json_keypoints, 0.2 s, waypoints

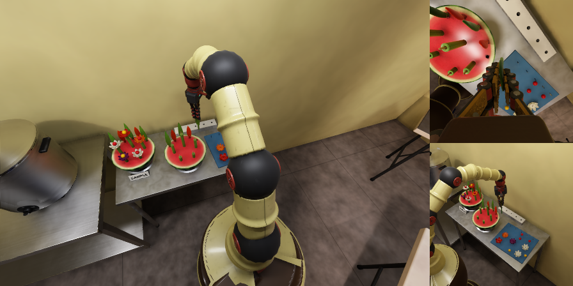R 671 -210 273, 1 -1 -100, 51 -86 1, 6. Camera 39 144 982, 47 -36 -80, -60 -80 0
{"arm": {"points": [669.3, -208.6, 392.8, 663.8, -198.3, 272.6, 677.3, -220.7, 272.9]}}

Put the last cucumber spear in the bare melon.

{"arm": {"points": [659.9, -188.6, 387.2, 653.1, -182.1, 267.2, 668.3, -195.1, 267.3]}}
